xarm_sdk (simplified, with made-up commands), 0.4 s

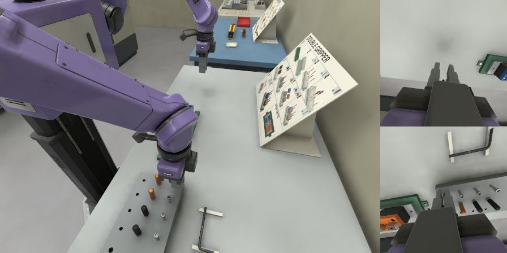R 484 -189 60, 0 0 -100, 4 -100 0, 8. L 428 342 122, 0 0 -100, 0 -100 0, 21. Base. Camera 580 -408 471, -20 71 -68, 96 27 0
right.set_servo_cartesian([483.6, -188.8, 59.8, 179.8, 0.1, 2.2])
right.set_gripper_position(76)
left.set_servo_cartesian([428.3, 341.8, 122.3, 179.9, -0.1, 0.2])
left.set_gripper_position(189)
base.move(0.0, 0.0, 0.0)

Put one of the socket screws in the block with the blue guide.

right.set_servo_cartesian([483.7, -188.7, 81.7, 179.8, 0.1, 2.2])
right.set_gripper_position(4)
left.set_servo_cartesian([428.4, 341.9, 122.1, 180.0, 0.0, 0.2])
